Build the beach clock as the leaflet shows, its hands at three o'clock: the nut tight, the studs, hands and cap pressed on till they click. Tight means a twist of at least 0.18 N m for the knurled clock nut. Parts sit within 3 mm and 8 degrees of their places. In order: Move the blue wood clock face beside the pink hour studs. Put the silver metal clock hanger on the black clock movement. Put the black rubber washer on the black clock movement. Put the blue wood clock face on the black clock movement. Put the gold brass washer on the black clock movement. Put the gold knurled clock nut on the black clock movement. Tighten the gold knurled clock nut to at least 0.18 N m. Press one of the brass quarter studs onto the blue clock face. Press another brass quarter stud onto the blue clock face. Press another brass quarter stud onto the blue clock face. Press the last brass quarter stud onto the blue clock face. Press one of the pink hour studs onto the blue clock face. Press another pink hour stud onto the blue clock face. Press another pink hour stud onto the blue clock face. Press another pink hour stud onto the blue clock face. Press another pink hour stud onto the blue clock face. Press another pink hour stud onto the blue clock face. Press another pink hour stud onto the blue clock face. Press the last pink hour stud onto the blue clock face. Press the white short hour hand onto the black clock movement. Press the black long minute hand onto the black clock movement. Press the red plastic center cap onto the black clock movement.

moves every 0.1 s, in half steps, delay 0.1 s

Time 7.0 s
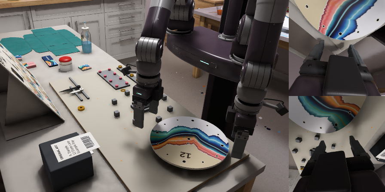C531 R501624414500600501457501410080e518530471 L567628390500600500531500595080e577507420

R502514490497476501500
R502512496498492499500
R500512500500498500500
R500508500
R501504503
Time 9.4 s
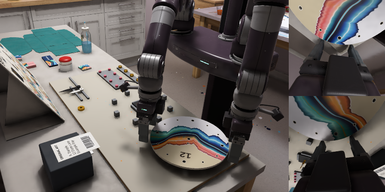C531 R503633411500600501468500405080e519538468 L565633392500600500531500595080e575511418

R513498499 L488498508
L491498507
hold
hold
R514488497497500497500 L491488507
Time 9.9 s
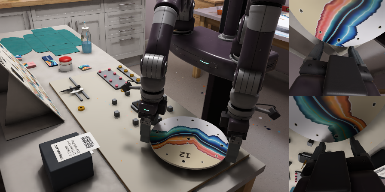C531 R504633412499600501468501405080e520538468 L564633392501600500530500595081e574511418

R514476497 L491476507
R514460497 L490460509
R512450503 L488450512
R505454513 L482456523
R499466528497502497500 L474468532500504504500
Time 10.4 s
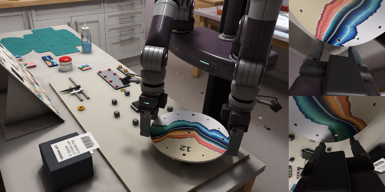C531 R503625413498600501468500405080e520530471 L564625393502600499530500595081e575504425

R491480542497504497500 L465482544501508503500
R484490554500506496500 L456490553503508503500
R482494560500506496500 L454496559502508505500
R484496560500506496500 L454496559500508504500
R484496560500506496500 L456496560500508504500
